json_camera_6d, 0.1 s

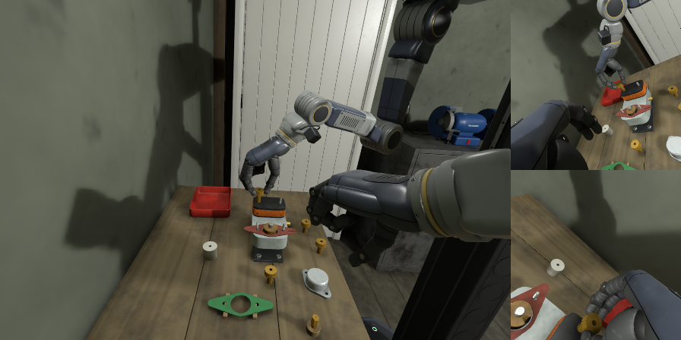R 11 50 637, -6 92 39, -99 -1 -13, 17, tips 15 31 124, 24 63 125, 6 63 125, -9 40 59, -21 40 54. L 113 89 340, -23 76 61, 48 63 -60, 55, tips 15 -12 124, 24 -82 125, 6 -82 126, -10 -40 66, -21 -39 60. Base. Camera 430, 6 -92 -39
{"right": {"position": [0.011, 0.050, 0.637], "rotation": [0.116, 0.397, -0.911, -0.991, -0.009, -0.130], "gripper": 0.017, "thumb": [0.015, 0.031, 0.124], "index": [0.024, 0.063, 0.125], "middle": [0.006, 0.063, 0.125], "ring": [-0.009, 0.040, 0.059], "little": [-0.021, 0.040, 0.054]}, "left": {"position": [0.113, 0.089, 0.340], "rotation": [0.846, -0.160, 0.508, 0.483, 0.633, -0.605], "gripper": 0.055, "thumb": [0.015, -0.012, 0.124], "index": [0.024, -0.082, 0.125], "middle": [0.006, -0.082, 0.126], "ring": [-0.010, -0.040, 0.066], "little": [-0.021, -0.039, 0.060]}, "base": [0.000, 0.000, 0.000]}

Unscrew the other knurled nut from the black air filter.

{"right": {"position": [0.010, 0.049, 0.636], "rotation": [0.524, 0.367, -0.768, -0.849, 0.154, -0.505], "gripper": 0.002, "thumb": [0.016, 0.051, 0.117], "index": [0.022, 0.054, 0.122], "middle": [0.006, 0.053, 0.121], "ring": [-0.010, 0.041, 0.057], "little": [-0.021, 0.040, 0.052]}, "left": {"position": [0.113, 0.089, 0.339], "rotation": [0.846, -0.161, 0.508, 0.483, 0.634, -0.604], "gripper": 0.055, "thumb": [0.015, -0.012, 0.124], "index": [0.024, -0.082, 0.125], "middle": [0.006, -0.082, 0.126], "ring": [-0.010, -0.041, 0.066], "little": [-0.021, -0.039, 0.060]}, "base": [0.000, 0.000, 0.000]}
